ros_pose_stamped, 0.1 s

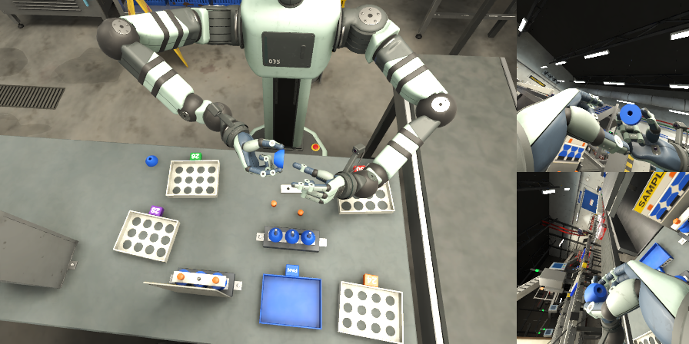R 528 0 1206, 18 91 38, 91 -1 -41, 23, tips 13 14 104, 13 61 105, 6 37 56, -8 35 50. L 548 43 1176, -19 -96 21, -81 3 -58, 51, tips 13 4 105, 13 -82 106, 5 -37 62, -8 -34 55. Base. Camera 828 13 1771, -43 -8 -90, -10 99 -4
right_pose: {position: {x: 0.5279, y: -0.0002, z: 1.2060}, orientation: {x: -0.502, y: -0.246, z: -0.503, w: 0.659}}
right_gripper: {position: 0.0226}
right_thumb: {thumb_x: 0.0135, thumb_y: 0.0135, thumb_z: 0.1043}
right_index: {index_x: 0.0132, index_y: 0.0610, index_z: 0.1054}
right_middle: {middle_x: 0.0056, middle_y: 0.0365, middle_z: 0.0564}
right_ring: {ring_x: -0.0082, ring_y: 0.0348, ring_z: 0.0498}
left_pose: {position: {x: 0.5475, y: 0.0428, z: 1.1758}, orientation: {x: 0.226, y: -0.585, z: 0.657, w: 0.418}}
left_gripper: {position: 0.0514}
left_thumb: {thumb_x: 0.0128, thumb_y: 0.0044, thumb_z: 0.1050}
left_index: {index_x: 0.0128, index_y: -0.0824, index_z: 0.1055}
left_middle: {middle_x: 0.0052, middle_y: -0.0369, middle_z: 0.0623}
left_ring: {ring_x: -0.0083, ring_y: -0.0340, ring_z: 0.0552}
base: {forward: 0.0000, left: 0.0000, turn_left: 0.000}

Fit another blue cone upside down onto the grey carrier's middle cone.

right_pose: {position: {x: 0.5280, y: -0.0004, z: 1.2060}, orientation: {x: -0.502, y: -0.246, z: -0.503, w: 0.659}}
right_gripper: {position: 0.0080}
right_thumb: {thumb_x: 0.0136, thumb_y: 0.0193, thumb_z: 0.1036}
right_index: {index_x: 0.0137, index_y: 0.0554, index_z: 0.1044}
right_middle: {middle_x: 0.0056, middle_y: 0.0365, middle_z: 0.0567}
right_ring: {ring_x: -0.0082, ring_y: 0.0343, ring_z: 0.0501}
left_pose: {position: {x: 0.5422, y: 0.0384, z: 1.1883}, orientation: {x: 0.172, y: -0.565, z: 0.682, w: 0.431}}
left_gripper: {position: 0.0511}
left_thumb: {thumb_x: 0.0129, thumb_y: 0.0037, thumb_z: 0.1050}
left_index: {index_x: 0.0129, index_y: -0.0820, index_z: 0.1055}
left_middle: {middle_x: 0.0052, middle_y: -0.0368, middle_z: 0.0619}
left_ring: {ring_x: -0.0082, ring_y: -0.0341, ring_z: 0.0547}
